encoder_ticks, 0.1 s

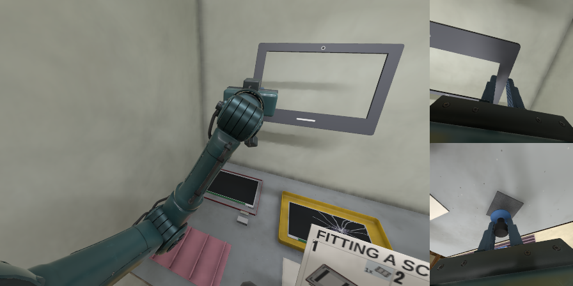R joints 88 72 -122 65 -93 65 -70, 387 -645 55, -12 -27 -96, 92 -39 -1, 25. L joints 49 -9 -35 111 -20 -77 26, 566 -11 472, 99 -15 -4, 15 99 0, 22. Torso joints 442. Base. Camera 117 16 590, 82 15 -55, 18 -98 0
3047,2867,660,2783,989,2783,1252,25,2600,1940,1655,3308,1821,1166,2346,22,442,0,0,2048

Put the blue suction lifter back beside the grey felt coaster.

2982,2813,667,2696,1040,2741,1247,15,2600,1940,1656,3310,1821,1167,2347,13,442,0,0,2048
